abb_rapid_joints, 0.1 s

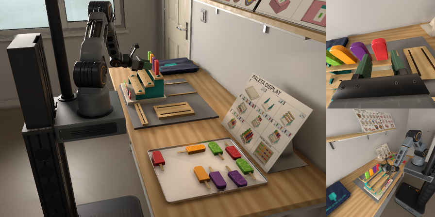R joints -70 41 111 79 -66 151, 384 402 227, 96 2 -27, 2 -100 1, 48. Torso joints 579. Base. Camera 67 -1210 775, 22 87 -45, 97 -25 -1
MoveAbsJ [-70.2,40.7,110.9,79.0,-66.3,150.7], vmax, fine, tool0;
g_MoveTo 48.4;
Set_torso [579.1];
Set_base [0.0,0.0,0.0];

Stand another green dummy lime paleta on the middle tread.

MoveAbsJ [-69.9,37.3,115.3,77.3,-64.5,149.2], vmax, fine, tool0;
